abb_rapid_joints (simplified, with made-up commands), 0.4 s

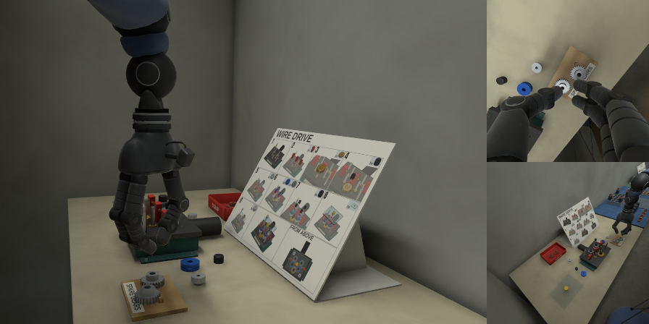R joints 136 66 -135 139 -76 10 -47, 495 -387 102, 1 1 -100, -91 -42 -1, 16, tips 0 -20 177, 15 18 178, -15 18 178. Torso joints 604. Camera 341 -1029 323, 44 89 -14, 90 -44 3
MoveAbsJ [136.3,65.9,-134.8,139.0,-75.9,9.9,-47.2], v10, fine, tool0;
g_MoveTo 16.1;
Set_thumb [0.0,-20.3,176.7];
Set_index [15.2,18.2,178.1];
Set_middle [-15.2,18.3,178.3];
Set_torso [604.4];

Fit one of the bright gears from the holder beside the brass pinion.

MoveAbsJ [136.5,69.2,-138.0,139.7,-76.9,6.8,-51.2], v100, fine, tool0;
Set_thumb [0.0,-20.4,176.6];
Set_index [15.2,18.3,178.0];
Set_middle [-15.2,18.4,178.3];
